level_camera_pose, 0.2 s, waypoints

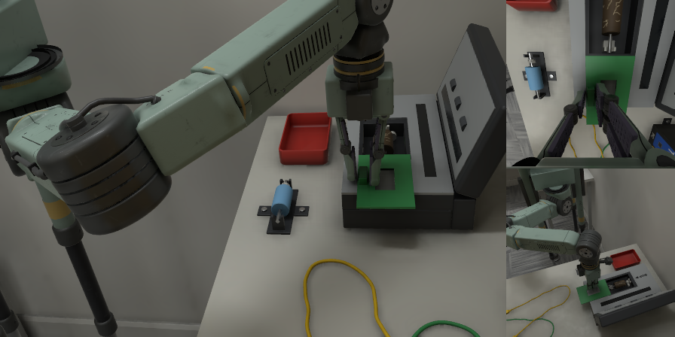R 100 450 679, 1 100 0, 99 -1 -17, 18. Camera 544, -7 54 84, 99 12 0
R525613420501600500599499483018

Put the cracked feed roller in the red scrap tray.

R525610420
